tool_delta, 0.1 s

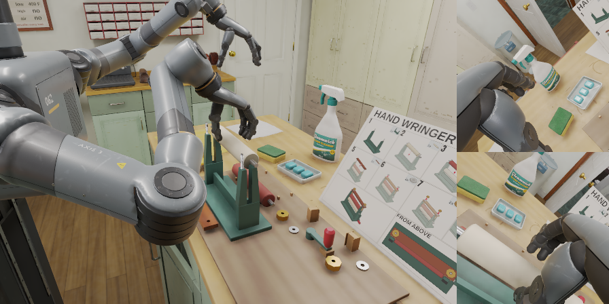R 1 281 722, 0 100 -1, 92 0 40, 51, tips 17 13 123, 27 81 125, 6 81 125, -16 81 121. L 29 136 951, 0 100 0, -98 0 -18, 96, tips 17 13 122, 29 -106 123, 6 -107 125, -18 -107 121. Base. Camera 503, -1 42 91, 100 2 0

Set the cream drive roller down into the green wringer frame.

R500500517500500500491t500505500i500497500m500498500r500499500 L500500500
